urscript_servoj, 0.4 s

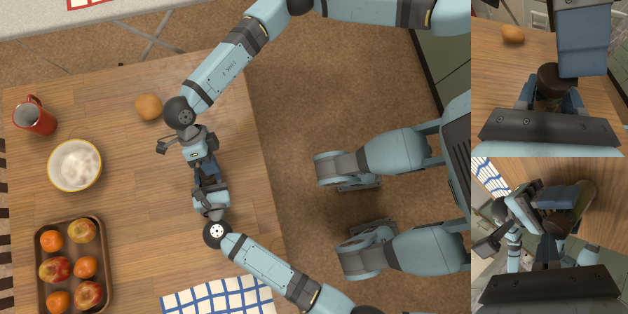R joints 57 39 -66 81 -71 75 -144, 624 -189 119, -23 67 -71, -17 -74 -65, 0. L joints 45 -3 -58 52 115 -45 93, 642 -195 57, 0 -98 -21, -100 0 0, 42. Torso joints 277. Camera 583 -34 920, -3 -21 -98, -98 21 -1
servoj([0.9924, 0.6792, -1.1547, 1.4214, -1.2411, 1.3176, -2.5210]) # right
rq_move(255) # right
servoj([0.7864, -0.0559, -1.0111, 0.9059, 2.0072, -0.7848, 1.6173]) # left
rq_move(142) # left
set_torso([0.277])

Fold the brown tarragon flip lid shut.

servoj([1.0223, 0.7014, -1.1371, 1.4319, -1.2198, 1.3609, -2.5049]) # right
servoj([0.7854, -0.0551, -1.0104, 0.9086, 2.0059, -0.7838, 1.6164]) # left
rq_move(1) # left
